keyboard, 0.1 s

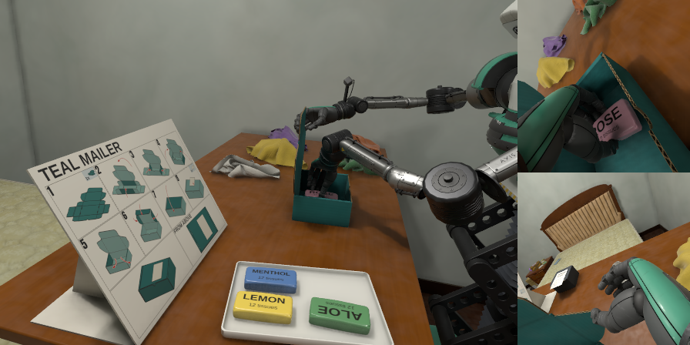R 167 232 1193, -52 42 -74, -82 0 57, 31, tips 15 24 124, 21 70 125, 4 70 125, -13 70 122, -27 72 110. L 213 410 1029, -20 98 4, -19 0 -98, 39, tips 15 -19 124, 21 -72 126, 4 -73 125, -13 -68 122, -27 -70 109. Base. Camera 434, 2 32 95, 100 -5 0

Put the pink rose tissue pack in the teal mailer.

R> x1 L> a1 z10 thumb 1 6 0 index 0 -6 0 middle 0 -6 0 ring 0 -7 0 little 1 -5 0
